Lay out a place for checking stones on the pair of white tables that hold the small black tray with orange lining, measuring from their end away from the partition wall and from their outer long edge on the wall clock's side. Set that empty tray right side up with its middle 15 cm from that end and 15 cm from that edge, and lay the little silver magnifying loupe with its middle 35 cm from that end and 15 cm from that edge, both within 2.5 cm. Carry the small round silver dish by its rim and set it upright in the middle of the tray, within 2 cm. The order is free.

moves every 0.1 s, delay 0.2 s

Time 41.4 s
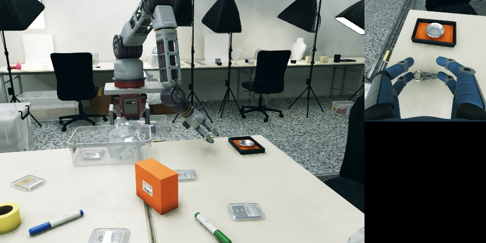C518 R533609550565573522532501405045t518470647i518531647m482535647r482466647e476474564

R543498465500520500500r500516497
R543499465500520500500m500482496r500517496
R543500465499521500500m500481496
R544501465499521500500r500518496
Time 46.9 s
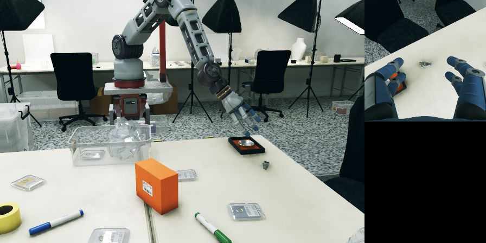C518 R564587516565573478468500405089t518448647i518553647m482553647r482448647e486467575

hold
hold
hold
hold
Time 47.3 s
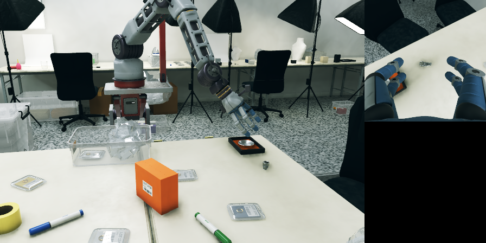C518 R564587516565573478468500405089t518448647i518553647m482553647r482448647e486467575

done
